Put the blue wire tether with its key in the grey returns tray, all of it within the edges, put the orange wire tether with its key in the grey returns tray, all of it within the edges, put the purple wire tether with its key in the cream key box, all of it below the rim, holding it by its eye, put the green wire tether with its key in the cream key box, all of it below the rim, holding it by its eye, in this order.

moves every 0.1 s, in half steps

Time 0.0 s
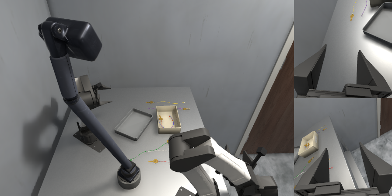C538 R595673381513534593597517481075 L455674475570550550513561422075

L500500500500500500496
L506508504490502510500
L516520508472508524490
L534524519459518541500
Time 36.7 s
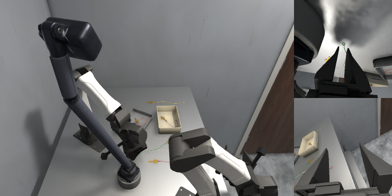C538 R595673381513534593597517481075 L487703394533594511474498597019

L506514498
hold
L502506500
hold
L502504500500502500481
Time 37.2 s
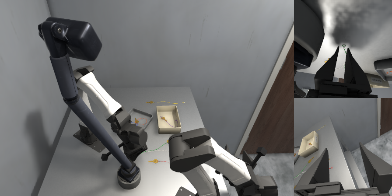C538 R595673381513534593597517481075 L487704394533594511474498597019

hold
hold
hold
hold
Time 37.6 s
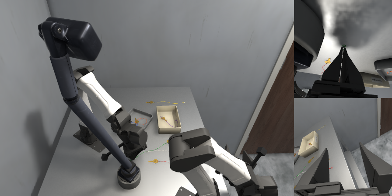C538 R595673381513534593597517481075 L488704394533594511475498597003

hold
L488482502502508506500
L480460508502516512500
L496434516502530514500
L518418528500542514500
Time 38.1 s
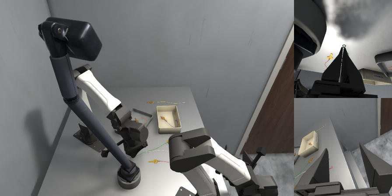C538 R595673381513534593597517481075 L489698395533594509479498598003

L543416541500550512500
L559422547498552508500
L559436543498542504500
L547454533498528502500
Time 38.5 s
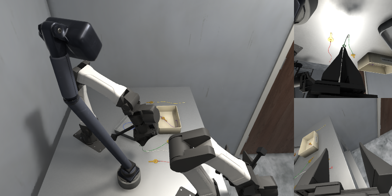C538 R595673381513534593597517481075 L500686401534594502496499600003

L526472518
hold
L498496502
hold
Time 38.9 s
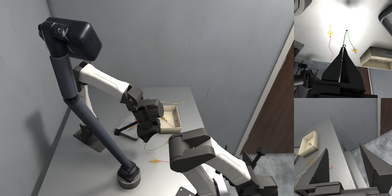C538 R595673381513534593597517481075 L502683403534594500500500600003

hold
hold
hold
hold
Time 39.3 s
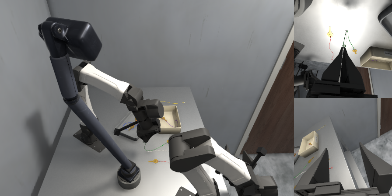C538 R595673381513534593597517481075 L502683403533594500501500600003

hold
hold
hold
hold
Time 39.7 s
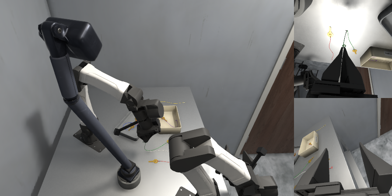C538 R595673381513534593597517481075 L502683403533594500501500600003

hold
hold
hold
hold
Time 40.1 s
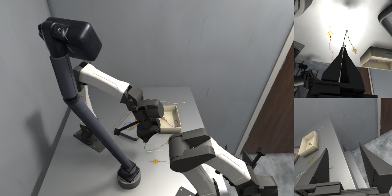C538 R595673381513534593597517481075 L502683403533594500501500600003

hold
hold
hold
hold
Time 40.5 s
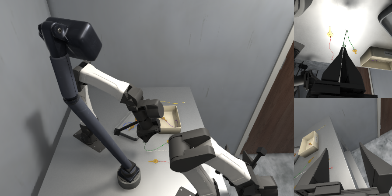C538 R595673381513534593597517481075 L502683403533594500501500600003

hold
hold
hold
hold
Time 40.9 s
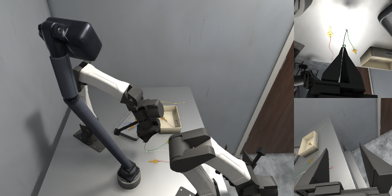C538 R595673381513534593597517481075 L502683403533594500501500600003

hold
hold
hold
hold
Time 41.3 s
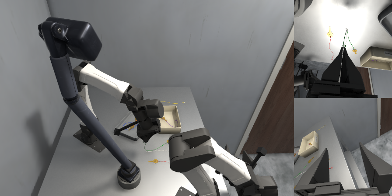C538 R595673381513534593597517481075 L502683403533594500501500600003

hold
hold
hold
hold
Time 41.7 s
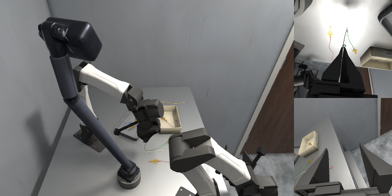C538 R595673381513534593597517481075 L502683403533594500501500600003

hold
hold
hold
hold
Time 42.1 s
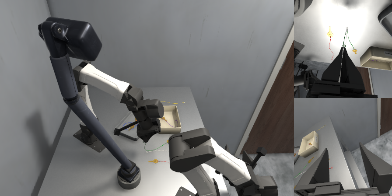C538 R595673381513534593597517481075 L502683403533594500501500600003

hold
L506486510500504502500
L518468522
L541444539500504498500
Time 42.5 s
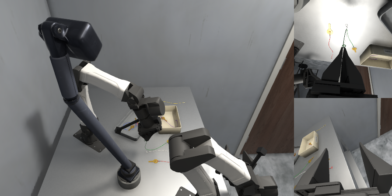C538 R595673381513534593597517481075 L503681404534594500500500600003

L561424549500502496500
L571414557502502494500
L575408559502500492500
L565402557502498492500
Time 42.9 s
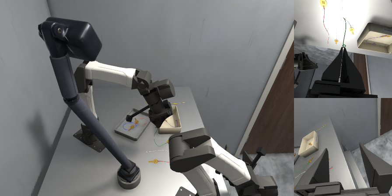C538 R595673381513534593597517481075 L518666412541591501497500600003

L553394551502496490500
L531382545504494488500
L511374538506494486500
L497368536506496484500
